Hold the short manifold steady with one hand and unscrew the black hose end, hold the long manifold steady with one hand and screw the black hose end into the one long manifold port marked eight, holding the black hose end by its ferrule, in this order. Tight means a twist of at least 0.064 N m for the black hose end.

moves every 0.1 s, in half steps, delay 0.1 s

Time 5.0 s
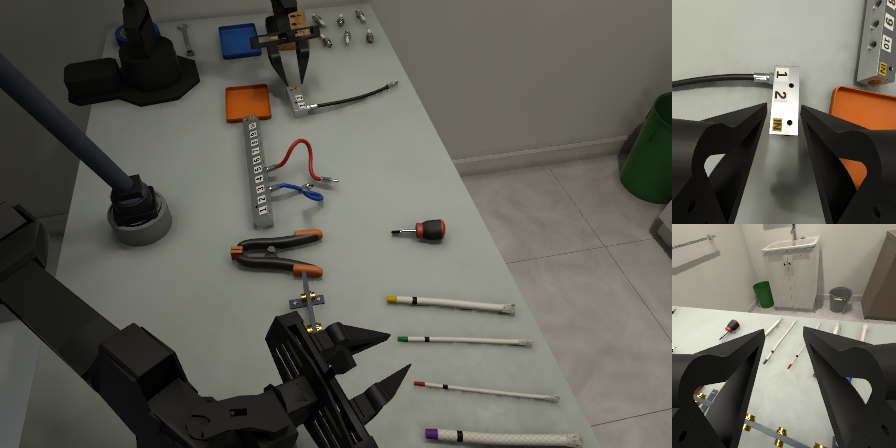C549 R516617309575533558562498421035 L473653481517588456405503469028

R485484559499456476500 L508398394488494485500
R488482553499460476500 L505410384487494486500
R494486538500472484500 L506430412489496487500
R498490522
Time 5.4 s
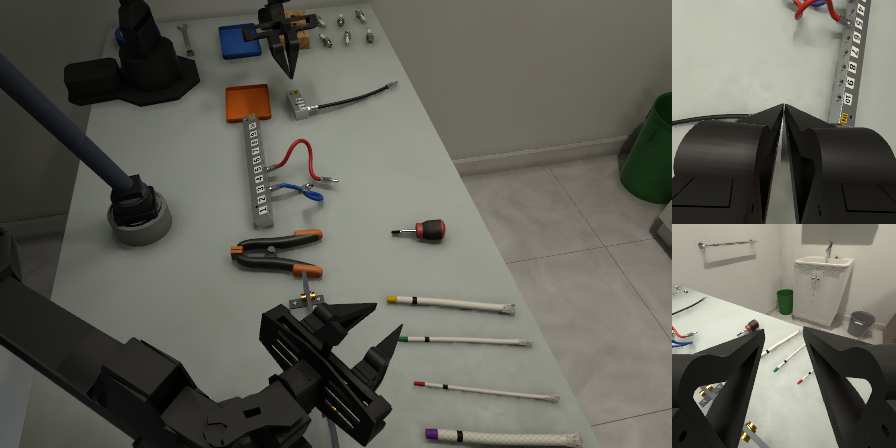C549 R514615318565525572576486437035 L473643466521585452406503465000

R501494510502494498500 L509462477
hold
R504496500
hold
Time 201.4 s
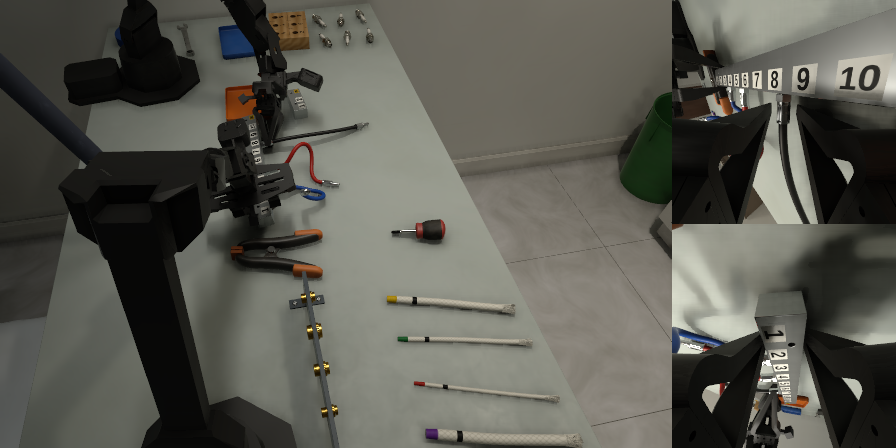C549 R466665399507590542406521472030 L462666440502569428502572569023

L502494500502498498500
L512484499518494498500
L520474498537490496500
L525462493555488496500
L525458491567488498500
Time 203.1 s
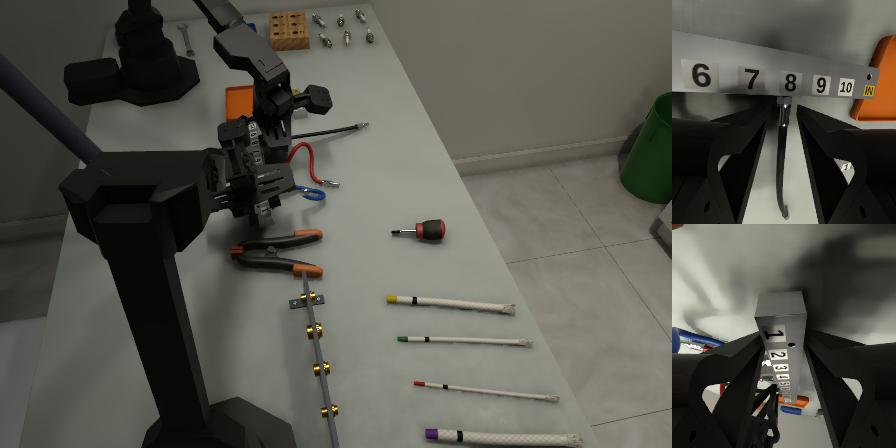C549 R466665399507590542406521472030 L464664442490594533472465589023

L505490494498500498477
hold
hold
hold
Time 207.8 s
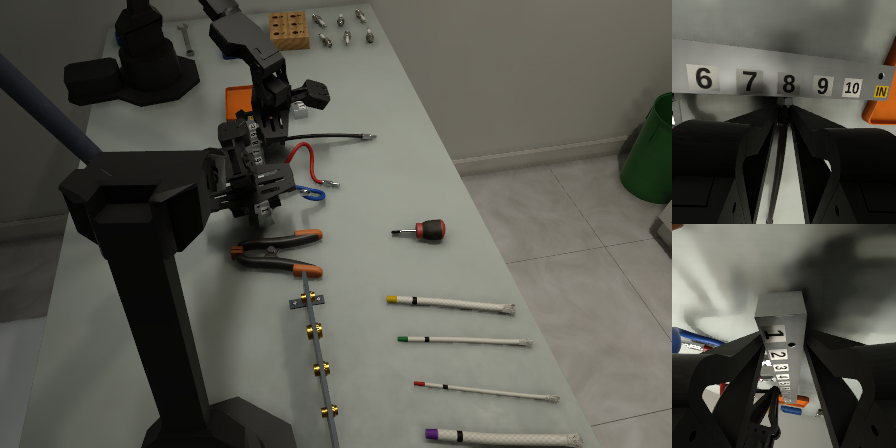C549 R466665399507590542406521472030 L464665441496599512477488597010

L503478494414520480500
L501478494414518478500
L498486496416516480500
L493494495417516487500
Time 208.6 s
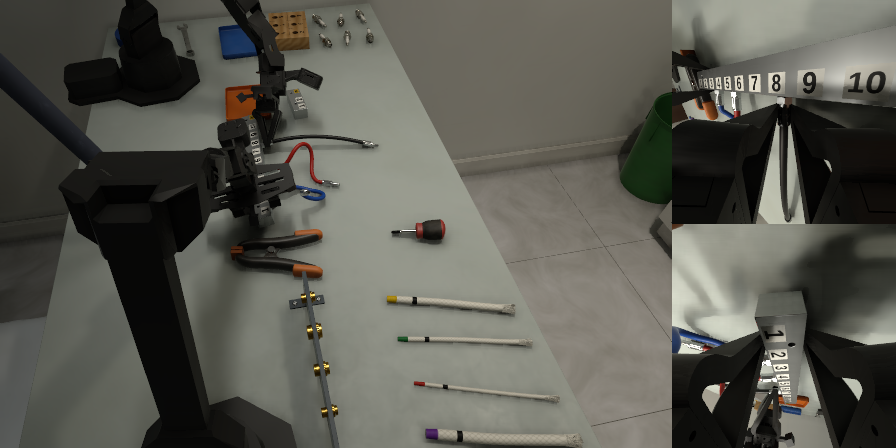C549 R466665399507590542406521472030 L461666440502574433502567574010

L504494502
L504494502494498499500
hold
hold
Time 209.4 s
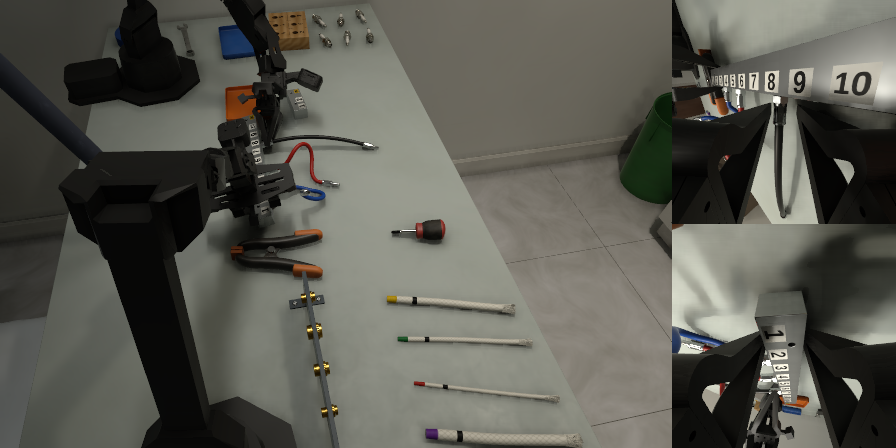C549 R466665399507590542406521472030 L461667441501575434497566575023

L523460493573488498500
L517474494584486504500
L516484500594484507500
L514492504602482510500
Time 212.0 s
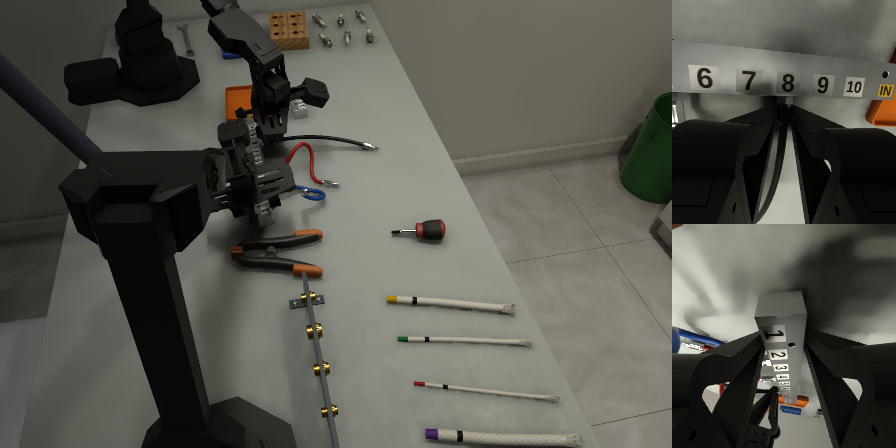C549 R466665399507590542406521472030 L464665441498600501480499598010

L503478494416520478500
L503478494416518478500
L498484496416518480500
L492494497417516485500
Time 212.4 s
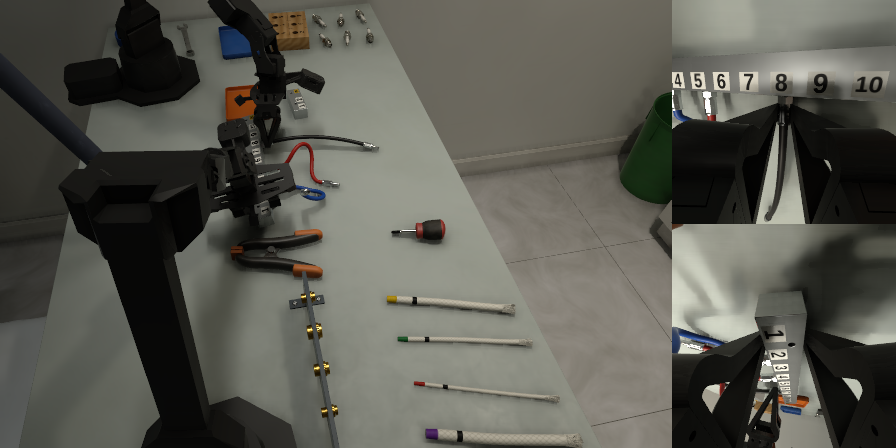C549 R466665399507590542406521472030 L463665441502593463492538592010

L492498497425514487500
L494498497437510489500
L498496498453506493500
hold
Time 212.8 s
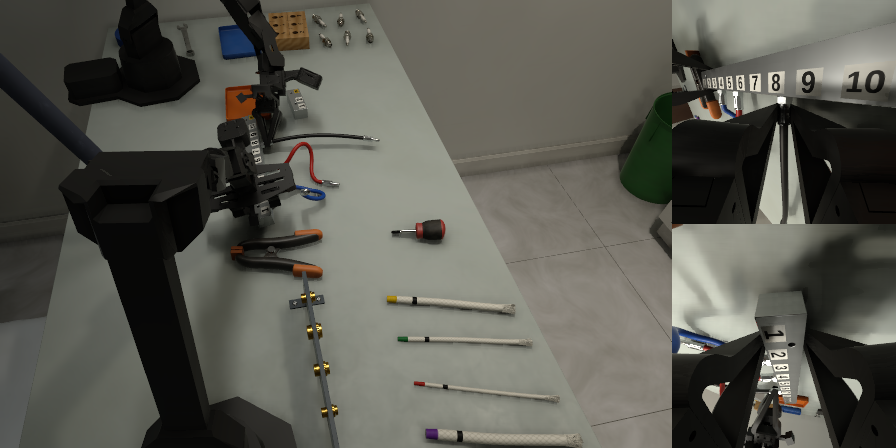C549 R466665399507590542406521471030 L461665440502573432503568573010

L504496502486498498513
L504496502494498499500
hold
hold
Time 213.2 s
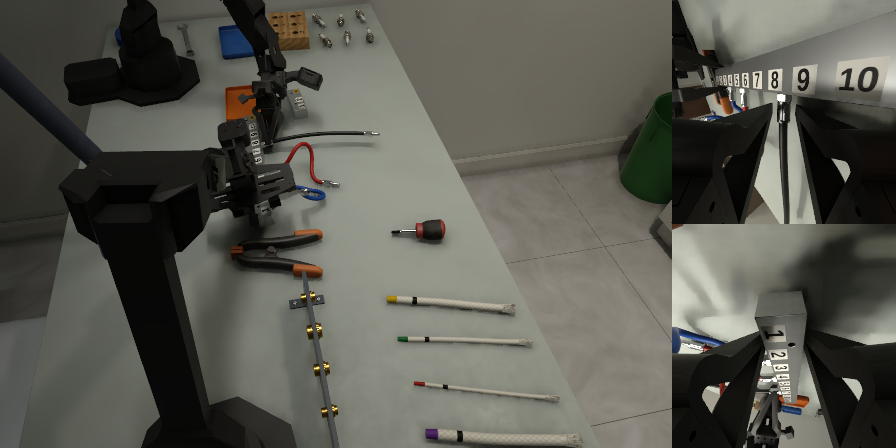C549 R466665399507590542406521472030 L462665440503569428503572569023

L504490498508498499500
L514478498523492497500
L521468494543488497500
L525458491559486497500
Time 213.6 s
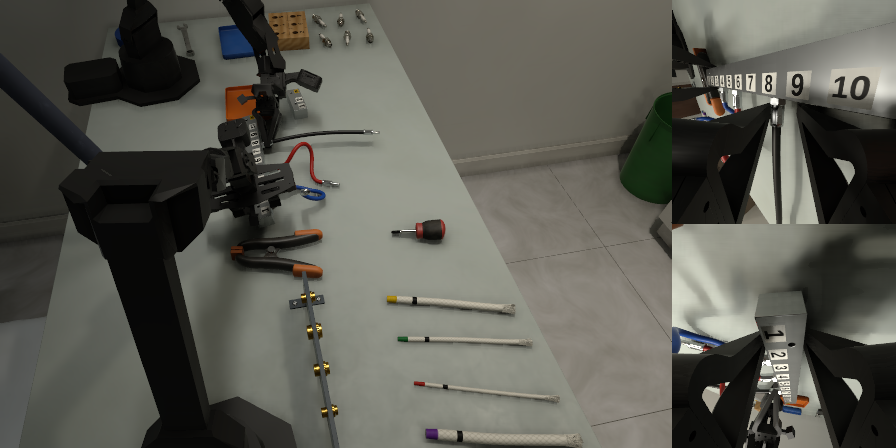C549 R466665399507590542406521472030 L462667441502577437496563577023

L521458490572486500500
L519472494584486504500
L516482498594486507500
L516490504602484510500
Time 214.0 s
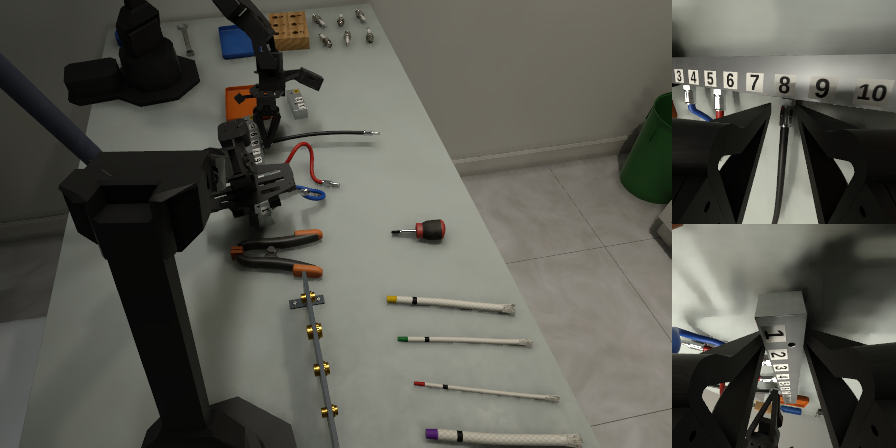C549 R466665399507590542406521472030 L463664440500597475483525595023

L513494506601482512500
L514488504588484508500
L510486501570486506500
L508486497544492503500
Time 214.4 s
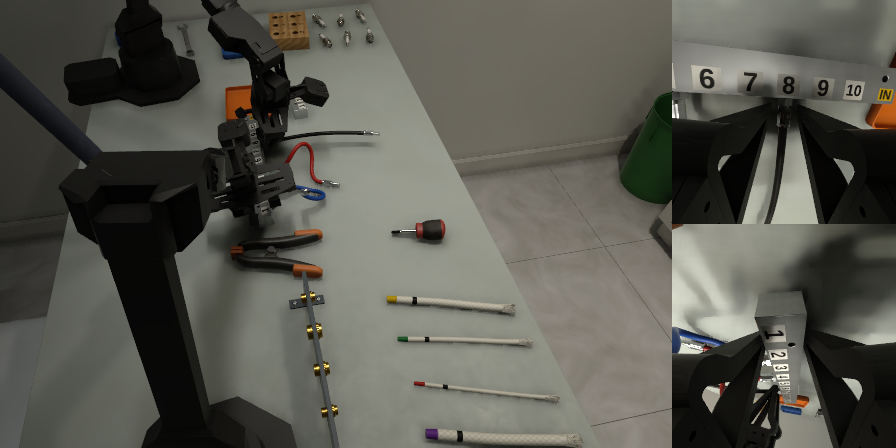C549 R466665399507590542406521472030 L464664442493597524473475593023

L506488497522496501477
L507490495
hold
hold
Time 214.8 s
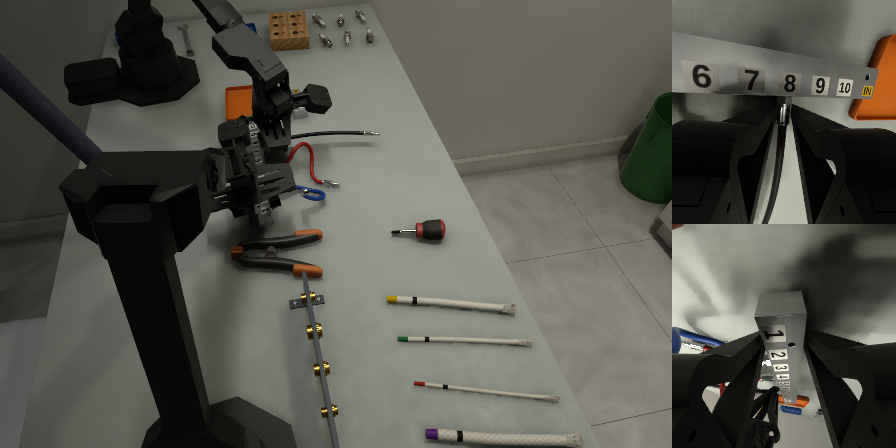C549 R466665399507590542406521472030 L464664442491594534472465589010

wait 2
L504488496494502497500
L506478497481504494500
L506472499461508488500
L504472496442514483500
L504474496426518481500
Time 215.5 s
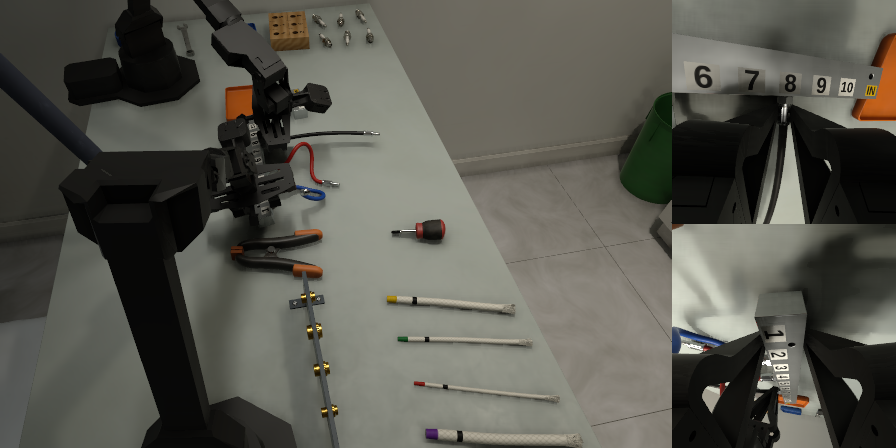C549 R466665399507590542406521472030 L464664442494597525474475593010

L503476494418520481500
L501478494416520480500
L501478494416518478500
L499482494416518478500
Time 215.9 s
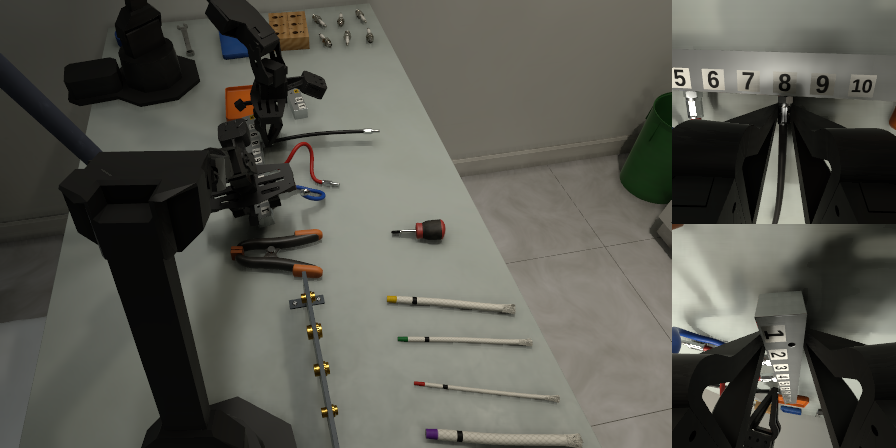C549 R466665399507590542406521472030 L464665441501599483485517598010

L493492493417518483500
L491500495421516489500
L491500495431512490500
L494498495444508494500
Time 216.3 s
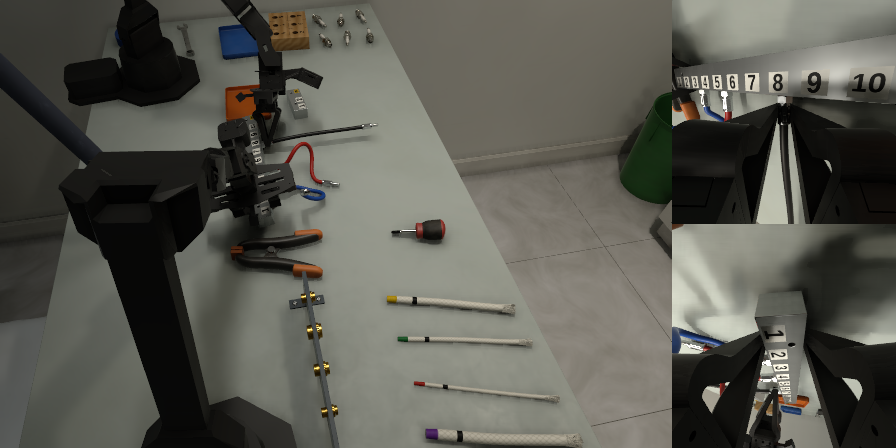C549 R466665399507590542406521472030 L462665440503582443499557582010

L498498498464502496500
L500498498480500498513
hold
hold
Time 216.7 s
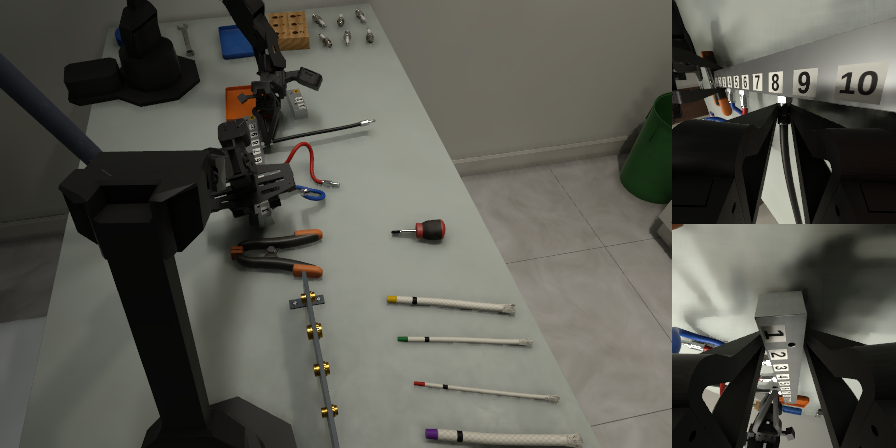C549 R466665399507590542406521472030 L462665440503569428503572570017

hold
L502494500502498500500
L512482497518494500500
L521472496536490498500
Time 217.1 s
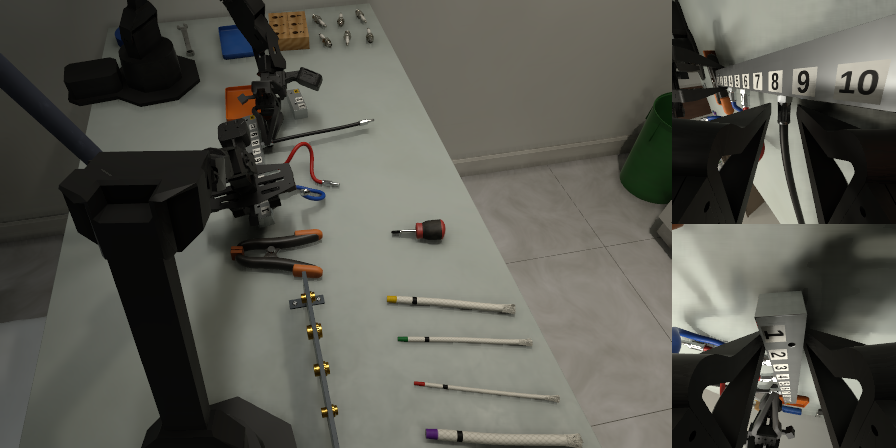C549 R466665399507590542406521472030 L461666440503570428502572570023

L525462491555486496500
L525456491567486496500
L521466492578486501500
L519478496590486506500
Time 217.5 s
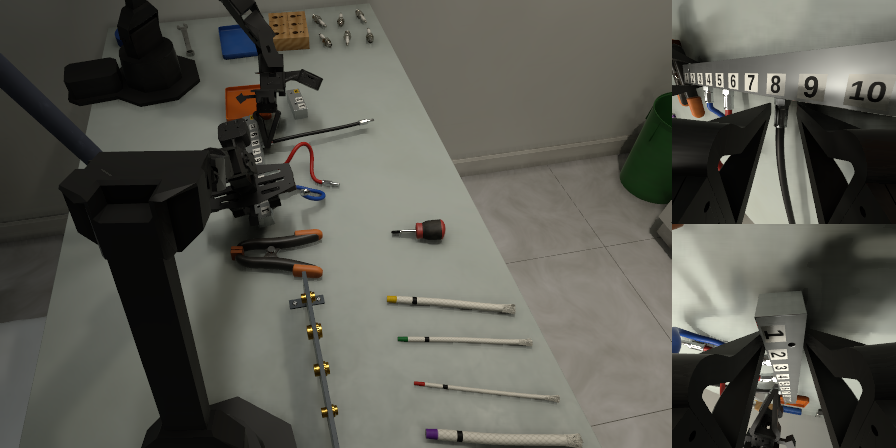C549 R466665399507590542406521472030 L462666440502589454489546588023

L516484502598484509500
L513494506603482512500
L513490506594482509500
L510488501578486507500
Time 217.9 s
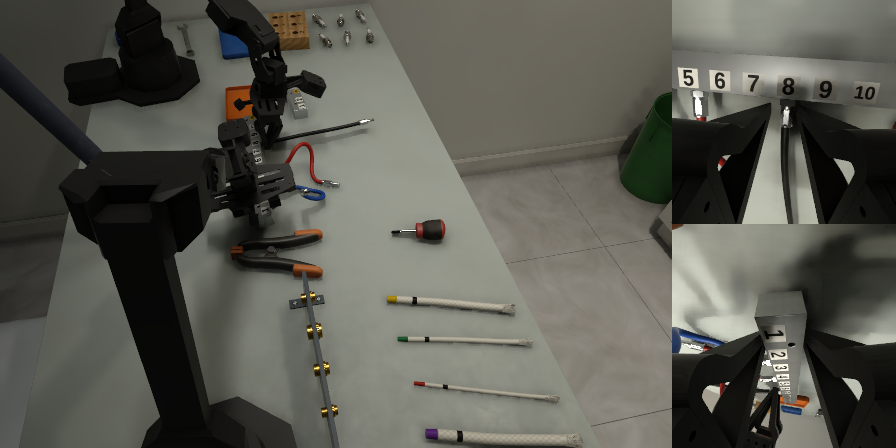C549 R466665399507590542406521472030 L464665441496600504476495597023

L508488499554490504500
hold
hold
hold
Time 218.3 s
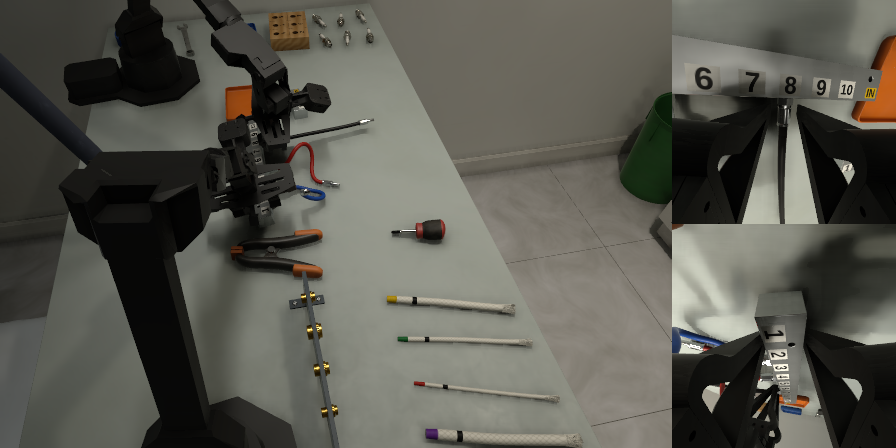C549 R466665399507590542406521472030 L464664442491594533472466590023

hold
hold
L505490493498500498477
hold
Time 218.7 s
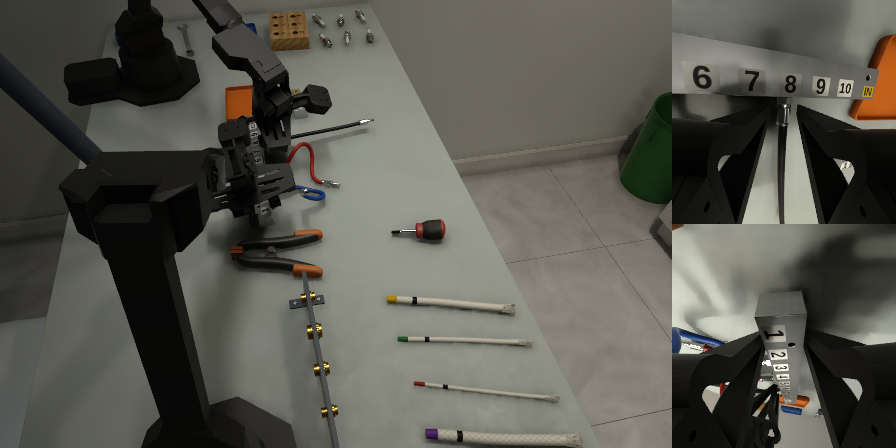C549 R466665399507590542406521472030 L465664442491594534472465589021

hold
L503490494
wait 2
L503486494489502495500
L502476496473506491500
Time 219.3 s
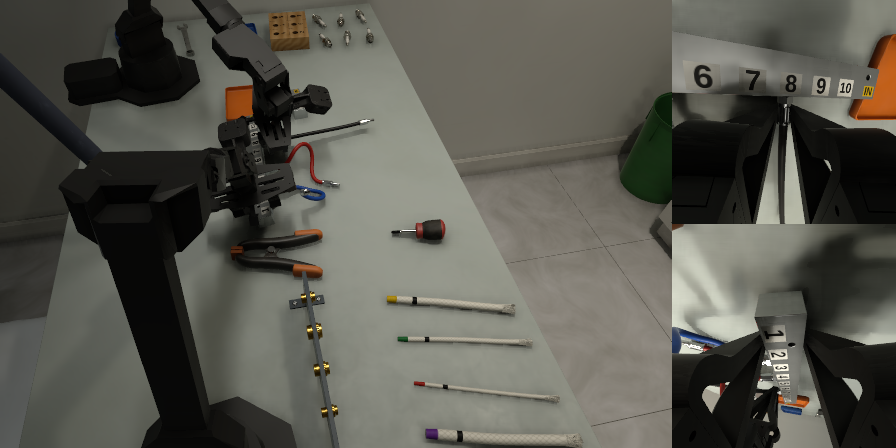C549 R466665399507590542406521472030 L465664442492594534472465590010

L502472496449512486500
L502474496428518482500
L501476494416522480500
L499478494408522477500
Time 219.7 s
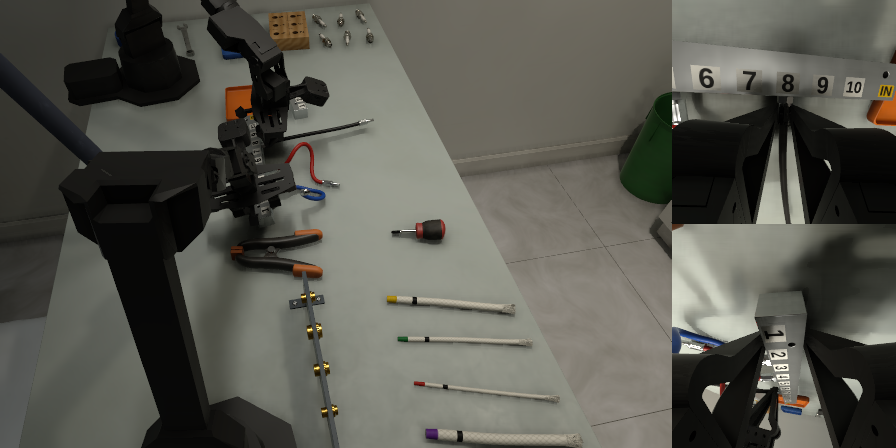C549 R466665399507590542406521472030 L464664441498600504480496598010

L499480494408522477500
L499480494410520478500
L496486496418518481500
L494494497431512488500
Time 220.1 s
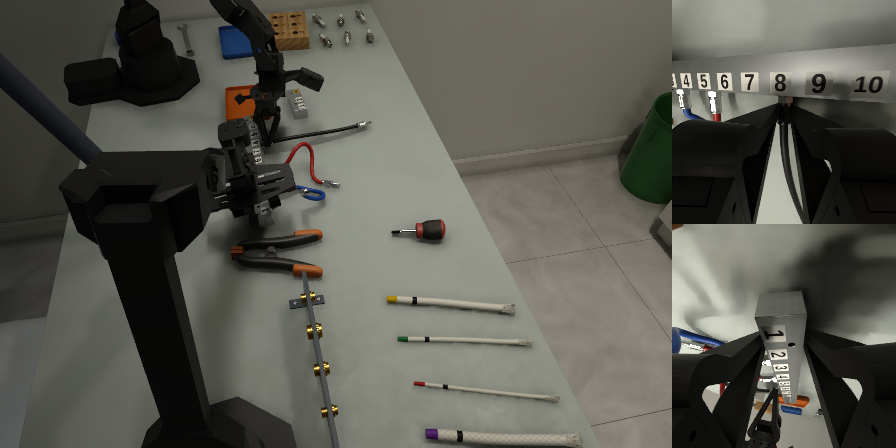C549 R466665399507590542406521472030 L463665441503590457495543590010

L494498497449508492500
L496498500
L500498500484500498513
hold
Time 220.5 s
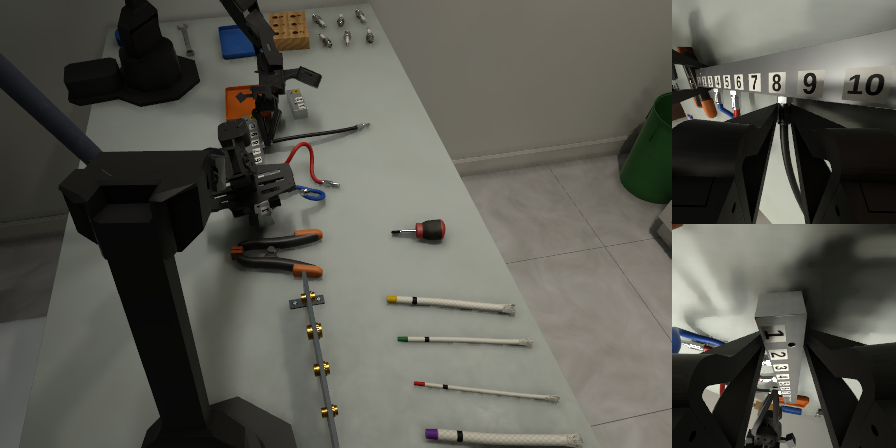C549 R466665399507590542406521472030 L462665440504579439500561579014

hold
hold
L502492498508498501500
L513480495524492499500
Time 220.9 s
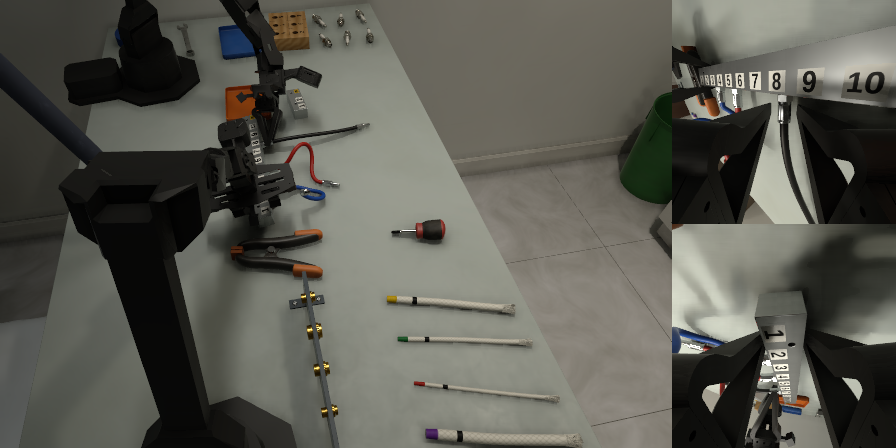C549 R466665399507590542406521472030 L462666441504579439499561579023

L519472490544488499500
L523472489562486501500
L519476492576486503500
L514482498590484508500
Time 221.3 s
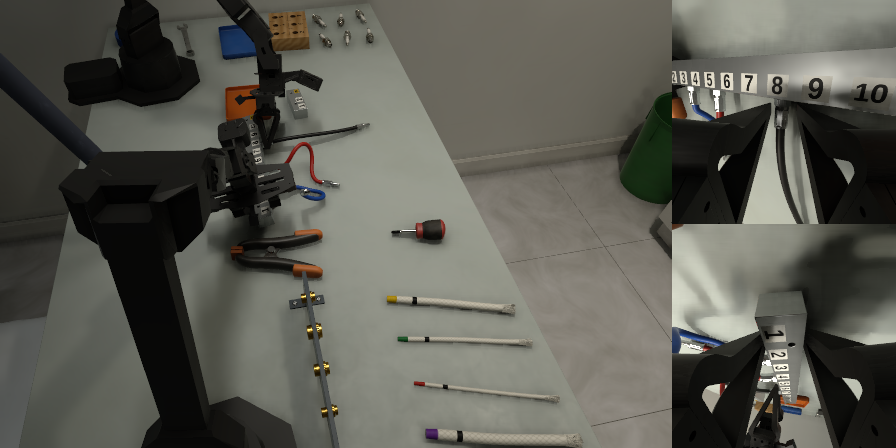C549 R466665399507590542406521472030 L463665440502596471485529594023

L514490504603482512500
L514488504603480512500
L514486504590482508500
L512484499564488505500
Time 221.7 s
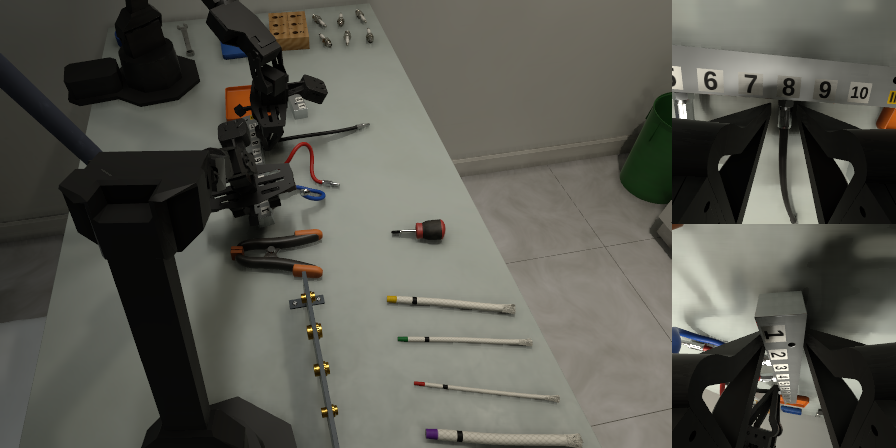C549 R466665399507590542406521472030 L464665441495598518474481595023

L508488497536494502500
L506488497516498500500
hold
L505490494
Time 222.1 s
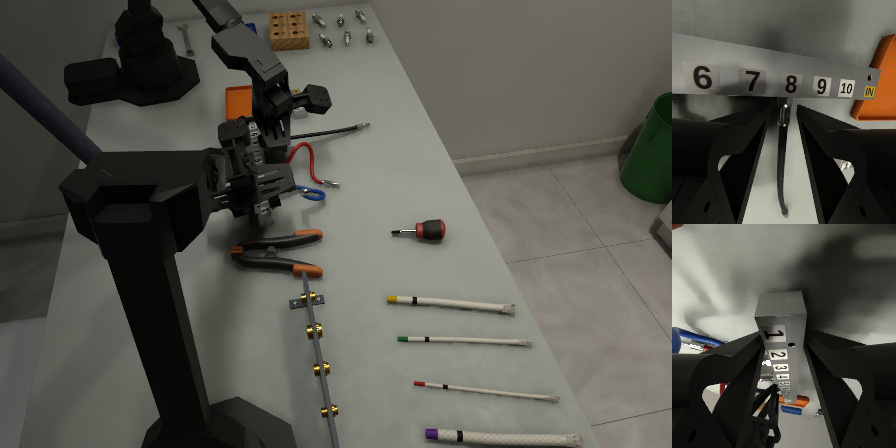C549 R466665399507590542406521472030 L465664442492594534472465590023

hold
hold
L505490494498500498477
hold
hold
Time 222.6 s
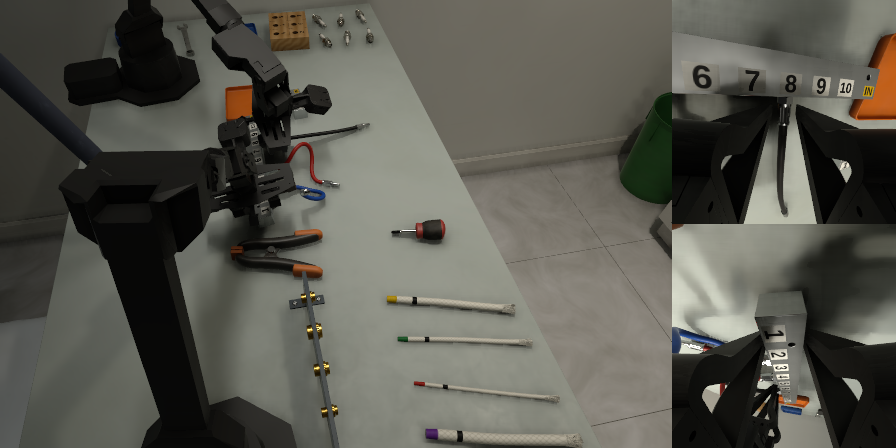C549 R466665399507590542406521472030 L465664442492594534472465589013

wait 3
L505488494496500496500
L504478496489502495500
L504470496477504491500
L504470496467508488500
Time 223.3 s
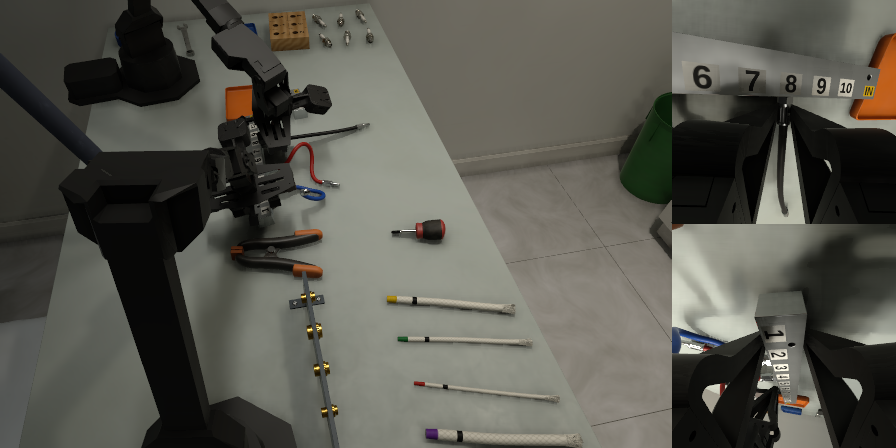C549 R466665399507590542406521472030 L465664442493595531473468591010

L504470496459510487500
L504472496455510487500
L504472496453510487500
L504472496453510487500
